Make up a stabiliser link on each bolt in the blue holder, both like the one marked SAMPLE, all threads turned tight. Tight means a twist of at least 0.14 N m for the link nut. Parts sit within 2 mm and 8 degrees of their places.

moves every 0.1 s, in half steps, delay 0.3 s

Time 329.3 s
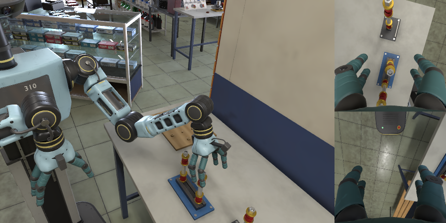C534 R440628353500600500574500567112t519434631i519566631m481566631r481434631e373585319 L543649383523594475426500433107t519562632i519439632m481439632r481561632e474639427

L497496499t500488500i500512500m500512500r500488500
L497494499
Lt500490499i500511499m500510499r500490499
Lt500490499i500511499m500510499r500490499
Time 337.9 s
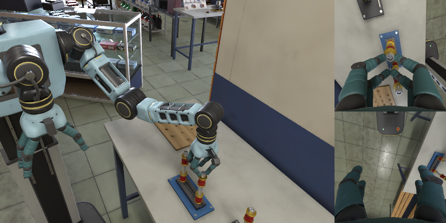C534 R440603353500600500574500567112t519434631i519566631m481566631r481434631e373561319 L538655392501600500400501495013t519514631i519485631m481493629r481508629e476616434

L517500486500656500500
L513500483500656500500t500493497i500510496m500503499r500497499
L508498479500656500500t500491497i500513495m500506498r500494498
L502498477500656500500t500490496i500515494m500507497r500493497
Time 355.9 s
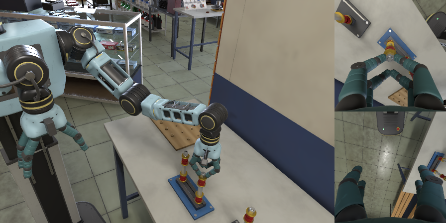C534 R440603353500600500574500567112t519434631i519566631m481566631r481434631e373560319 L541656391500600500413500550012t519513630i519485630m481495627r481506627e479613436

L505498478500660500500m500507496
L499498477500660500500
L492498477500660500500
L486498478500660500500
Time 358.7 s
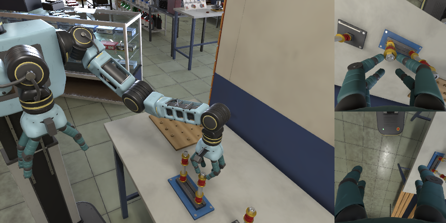C534 R440603353500600500574500567112t519434631i519566631m481566631r481434631e373560319 L541656391500600499409500542024t519520631i519480631m481480631r481520631e479614436

L472498494502340499500
L474500488502340499500
L478500483500338500500
L482498479500338500500
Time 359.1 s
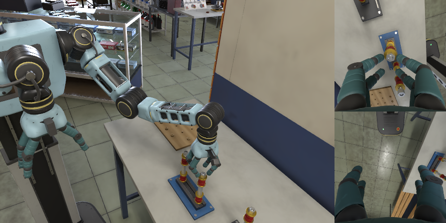C534 R440603353500600500574500567112t519434631i519566631m481566631r481434631e373560319 L537656392500600499405500468024t519520631i519480631m481480631r481520631e475617434

L488498477500340500500
L493498474500340500500
L496498479500366500500t500496500i500504500m500505500r500495500
L498498485502410499500
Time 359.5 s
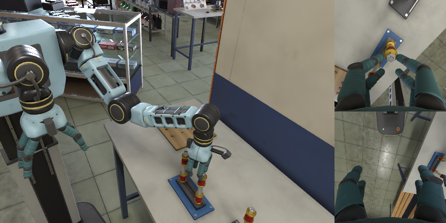C534 R440603353500600500574500567112t519434631i519566631m481566631r481434631e373560319 L534656388500600499474499403024t519520631i519480631m481480631r481520631e468618425

Lt500496500r500495500
Lt500501500i500504500m500504500r500496500
Lt500499500i500500501m500501500r500499500
L497498502t500494498i500508497m500509497r500491496
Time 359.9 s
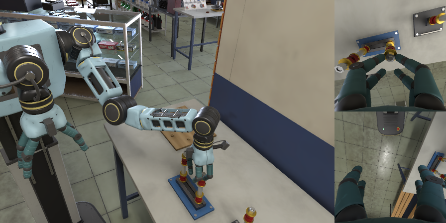C534 R440603353500600500574500567112t519434631i519566631m481566631r481434631e373560319 L534656385500600500532500405017t519517631i519483631m481484631r481515631e467615420

Lt500486495i500518492m500519492r500481491
Lt500484494i500522490m500521490r500478489
Lt500486494i500519491m500515492r500485492
L495498508500526500500t500487495i500518492m500511494r500488494
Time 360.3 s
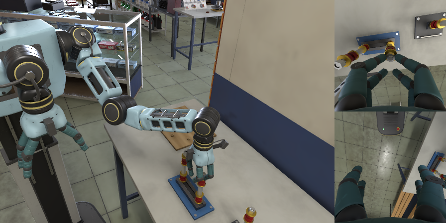C534 R440603353500600500574500567112t519434631i519566631m481566631r481434631e373560319 L534656385500600500535500406013t519515630i519486630m481492629r481507628e466615420

L495498515500572500500t500489496i500516493m500510495r500490496
L495498522500616500500t500490496i500515494m500508496r500492496
L500498526500644500500t500489495i500516493m500510495r500490495
L503498527500654500500t500488496i500517493m500511495r500489495e529510550
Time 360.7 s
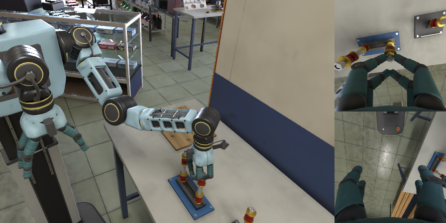C534 R440603353500600500574500567112t519434631i519566631m481566631r481434631e373560319 L534656386500600500528500404012t519514630i519486630m481494628r481505628e466615420

L509498525501660502500t500488495i500518492r500489494e535504551
L514498522501660502500e538496549
L517498520501662502500t500489496i500517493m500510495r500490495
L520498513500662500500
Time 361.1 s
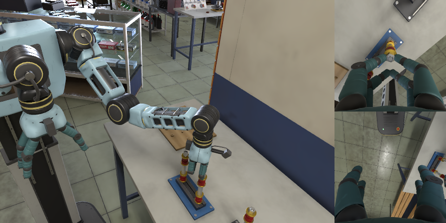C534 R440603353500600500574500567112t519434631i519566631m481566631r481434631e373560319 L535656389501600500456500410012t519514630i519486630m481494628r481505628e469618425

L523498509500662500500i500516493m500509495r500491495
L523498502500662500500t500490496i500515494r500491496
L522498498501660502500m500508496r500492496
L521498492501660502500
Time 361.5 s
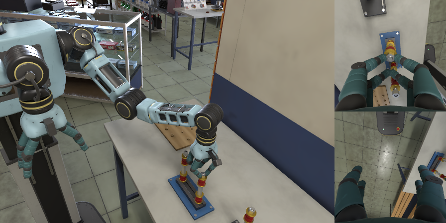C534 R440603353500600500574500567112t519434631i519566631m481566631r481434631e373561319 L538656391501600501403501476012t519514630i519486630m481494628r481505628e474618433

L517498486500660500500
L514498484498660501500
L509498480500660500500
L503498479500660500500
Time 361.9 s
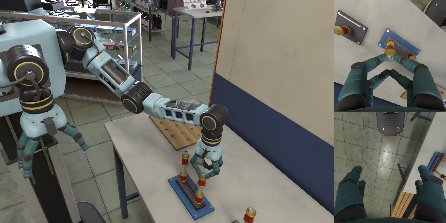C534 R440603353500600500574500567112t519434631i519566631m481566631r481434631e373561319 L542656390500600501427500568012t519514630i519486630m481494628r481505628e481612436

L498498478500660500500
L492498477500660500500
L486498478500660500500
L481498481500662500500
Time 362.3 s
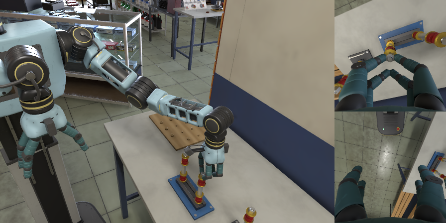C534 R440603353500600500574500567112t519434631i519566631m481566631r481434631e373561319 L543656387500600500494500600012t519514630i519486630m481494628r481505628e484608436

L478498483500662500500
L475498490500662500500
L472498494500660500500
L476498499500634500500t500495498i500508497m500504498r500496498
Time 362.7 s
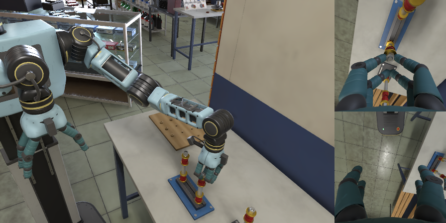C534 R440603353500600500574500567112t519434631i519566631m481566631r481434631e373561319 L542656384500600500572500569012t519514630i519486631m481494628r481505628e485605436

L482498502500590500500t499500500i500501500m500501500r500501500
L492498503500520500500t500502500i500498500m500498500r500502500
L506498501500446500500t500504500i500496500m500496500r500504500
L514498503500390500500m500496500r500504500
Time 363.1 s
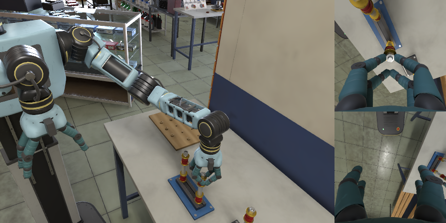C534 R440603353500600500574500567112t519434631i519566631m481566631r481434631e373561319 L539656382500600500600500495013t519515630i519485631m481493628r481505628e486605438

L518498505500360500500r500503500
L518498510499346498500m500493501r500507501
L515498516499342498500m500493502r500508502
L513498520499340498500t500501501i500499500m500493502r500508502
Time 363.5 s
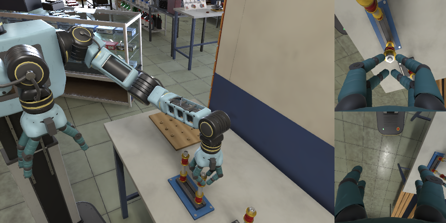C534 R440603353500600500574500567112t519434631i519566631m481566631r481434631e373561319 L540656383500600500595500531021t519519630i519481631m481489629r481510628e486605437

L509498525500340500500m500495502
L503498527500340500500r500504501
L497498525500340500500
L492498524500340500500
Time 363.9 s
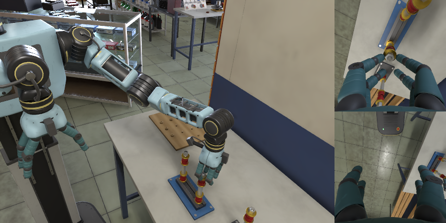C534 R440603353500600500574500567112t519434631i519566631m481566631r481434631e373561319 L543656385500600500548500588023t519519631i519481631m481483630r481517630e485605436

L487498525500340500500m500499500
L482498523500340500500
L477498519500338500500
L474500514500338500500
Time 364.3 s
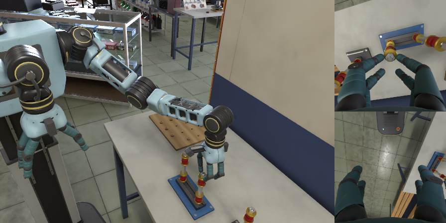C534 R440603353500600500574500567112t519434631i519566631m481566631r481434631e373561319 L543656389500600500464500593024t519520631i519480631m481481631r481520631e483608437

L470500509500338500500
L474500504500364500500
L482498502502410499500
hold
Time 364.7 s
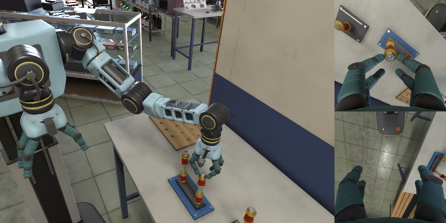C534 R440603353500600500574500567112t519434631i519566631m481566631r481434631e373561319 L540656391500600499405500532024t519520631i519480631m481480631r481520631e480614437

hold
L496498500500494500500
L497498502
hold
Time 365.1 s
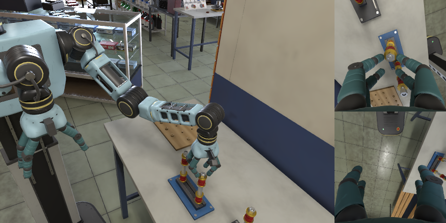C534 R440603353500600500574500567112t519434631i519566631m481566631r481434631e373561319 L538656392500600500401500484024t519520631i519480631m481480631r481520631e476617435

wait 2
Lt500494500i500505500m500505500r500496500
hold
Lt500494500m500505500r500496500
Lt500499499i500505500m500505499r500496500
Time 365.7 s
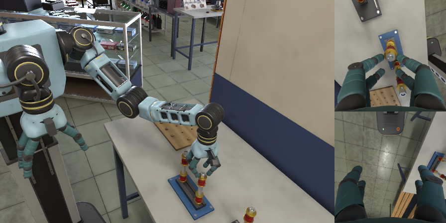C534 R440603353500600500574500567112t519434631i519566631m481566631r481434631e373561319 L538656392500600500402500482024t519520631i519480631m481480631r481520631e476617435

Li500505500m500505500r500496500
Li500499500m500505500r500496500
Li500499500m500504500r500496500
Lm500505500r500496500
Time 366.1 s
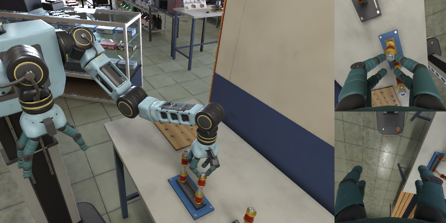C534 R440603353500600500574500567112t519434631i519566631m481566631r481434631e373561319 L538656392500600500402500482015t519515632i519484631m481485631r481516631e476617435

Lt500500501m500505500r500496500
Lm500505500r500496500
Lr500496500
Lr500496501
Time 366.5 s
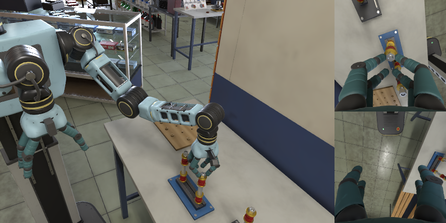C534 R440603353500600500574500567112t519434631i519566631m481566631r481434631e373561319 L538656392500600500402500482016t519516631i519484631m481491631r481511631e476617435

Lt500498499i500502499r500499500
Lt500489495i500515494m500514492r500487493
Lt500480491i500527486m500527483r500475484
Lt500476487i500534479m500533475r500468476
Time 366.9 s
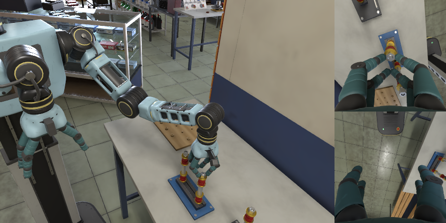C534 R440603353500600500574500567112t519434631i519566631m481566631r481434631e373561319 L538656392500600500402500482016t519516632i519484631m481494632r481508632e476617435

L498498501500508500500r500469478
L501498502500524500500
L503498501500538500500t500477488
L506498501500548500500
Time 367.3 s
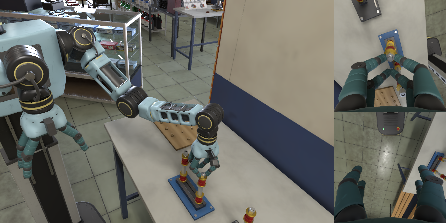C534 R440603353500600500574500567112t519434631i519566631m481566631r481434631e373561319 L538656392500600500402500482011t519514630i519486630m481496630r481506630e476617435

L506498501500552500500
L506498498500554500500
L504498500500548500500
L503498498499538498500
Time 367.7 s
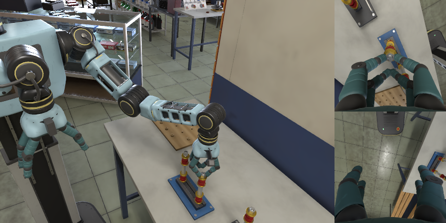C534 R440603353500600500574500567112t519434631i519566631m481566631r481434631e373561319 L539656392500600500400500502011t520514630i519486630m481496630r481506630e477616436

L502498499499528498500
L500498500500522500500
L499498498500520500500
L496498500500496500500
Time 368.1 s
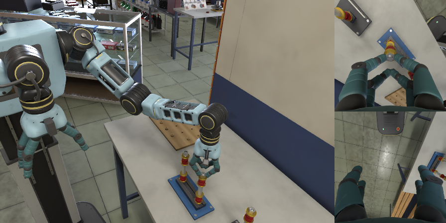C534 R440603353500600500574500567112t519434631i519566631m481566631r481434631e373561319 L540657392500600500403500526011t519514630i519486630m481496630r481506630e479615436

hold
hold
hold
hold
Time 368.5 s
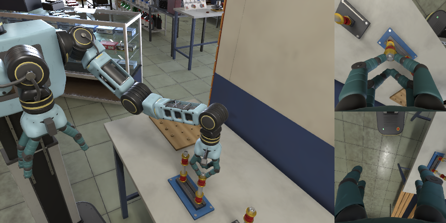C534 R440603353500600500574500567112t519434631i519566631m481566631r481434631e373561319 L540657392500600500405500530011t519514630i519486630m481496630r481506630e479615437

L500498500500514500500
L502498499500528500500
L502498499500538500500
L503498498500542500500
